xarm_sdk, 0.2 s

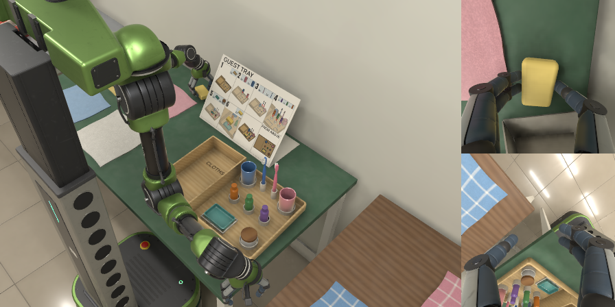R 64 -595 152, 0 0 -100, -82 57 0, 65, tips 0 -42 146, 12 41 147, -12 41 147. L 687 288 33, 0 0 -100, 97 -26 0, 47, tips 0 32 145, 12 -31 147, -12 -32 147. Base. Camera -362 -972 1312, 49 49 -72, 72 -70 0
right.set_servo_cartesian([63.6, -595.1, 151.8, 179.9, -0.2, -124.8])
right.set_gripper_position(441)
right.move_thumb(0.0, -41.7, 145.6)
right.move_index(11.5, 41.0, 146.9)
right.move_middle(-11.5, 40.7, 146.7)
left.set_servo_cartesian([687.2, 287.8, 32.9, 180.0, 0.0, 74.9])
left.set_gripper_position(316)
left.move_thumb(0.0, 32.4, 145.0)
left.move_index(11.5, -31.4, 146.6)
left.move_middle(-11.5, -31.7, 146.7)
base.move(0.0, 0.0, 0.0)

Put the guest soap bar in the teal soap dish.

right.set_servo_cartesian([63.7, -595.1, 151.7, 179.9, -0.2, -124.8])
right.set_gripper_position(446)
right.move_thumb(0.0, -42.2, 145.6)
right.move_index(11.5, 41.6, 146.9)
right.move_middle(-11.5, 41.0, 146.7)
left.set_servo_cartesian([669.1, 283.7, 57.1, 180.0, 0.0, 71.9])
left.set_gripper_position(216)
left.move_thumb(0.0, 19.6, 141.6)
left.move_index(11.5, -19.7, 143.8)
left.move_middle(-11.5, -21.4, 144.0)
base.move(-0.1, 0.1, 0.0)
